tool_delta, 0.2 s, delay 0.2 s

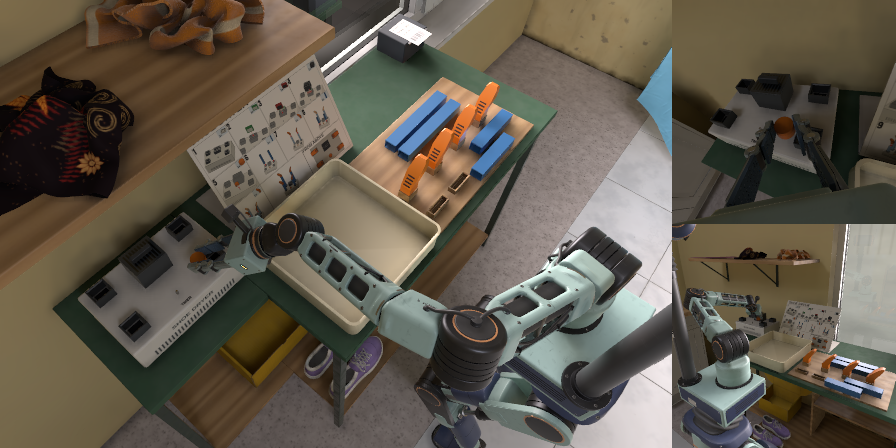R -283 938 521, -78 60 16, 20 0 98, 31. Base. Camera 1095, 0 84 54, 100 0 0

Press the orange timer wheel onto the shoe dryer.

R507444538502501499490 B500500500
